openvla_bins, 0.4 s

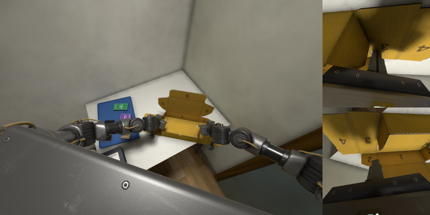R 257 112 807, -4 -4 100, -100 5 -4, 0. L 5 89 912, 32 2 95, -86 -41 30, 2. Base. Head 18 56. Camera 826, 0 -56 -83

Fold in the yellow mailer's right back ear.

166 81 168 137 118 163 0 128 128 128 128 128 128 0 128 128 128 128 128
